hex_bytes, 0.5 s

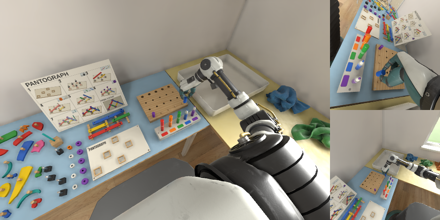R 122 559 478, 0 100 1, -99 0 -11, 5, tips 15 31 124, 16 59 125, 7 44 68, -10 40 60, -21 39 54. Base. Head -29 54. Camera 702, 1 82 57, 100 -1 0

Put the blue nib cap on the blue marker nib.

B4C84764C8028064C7FFF8008008008008008008018027D17FB8107E17FC80A7F0800800800800800
